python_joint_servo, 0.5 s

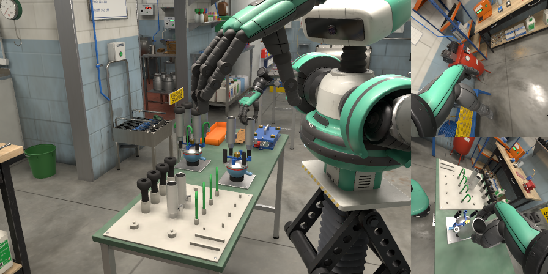R joints 92 128 -102 73 130 -78 -88, 105 -684 278, -2 3 -100, 89 45 -1, 36, tips 15 20 124, 24 71 125, 6 71 125, -10 43 56, -22 42 51. L joints 16 114 20 89 112 -87 7, 382 458 669, 0 1 -100, -100 0 0, 96, tips 15 12 123, 21 -106 124, 4 -106 125, -13 -107 122, -28 -104 102. Torso joints 386. Base. Camera 486 902 780, -11 -94 -34, -99 11 -1
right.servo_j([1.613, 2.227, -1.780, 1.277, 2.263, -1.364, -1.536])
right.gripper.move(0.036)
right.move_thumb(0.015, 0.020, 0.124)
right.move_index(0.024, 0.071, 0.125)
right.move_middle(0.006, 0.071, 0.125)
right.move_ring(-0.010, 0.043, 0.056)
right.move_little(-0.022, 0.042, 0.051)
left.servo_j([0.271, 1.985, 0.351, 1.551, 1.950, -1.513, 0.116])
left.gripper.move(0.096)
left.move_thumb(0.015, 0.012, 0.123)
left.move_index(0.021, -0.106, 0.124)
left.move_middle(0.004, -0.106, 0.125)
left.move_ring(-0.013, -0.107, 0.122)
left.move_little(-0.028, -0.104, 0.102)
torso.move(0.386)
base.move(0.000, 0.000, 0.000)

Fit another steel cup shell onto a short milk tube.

right.servo_j([1.620, 2.225, -1.792, 1.268, 2.264, -1.361, -1.547])
right.gripper.move(0.021)
right.move_thumb(0.016, 0.041, 0.119)
right.move_index(0.022, 0.061, 0.123)
right.move_middle(0.006, 0.060, 0.122)
right.move_little(-0.021, 0.041, 0.051)
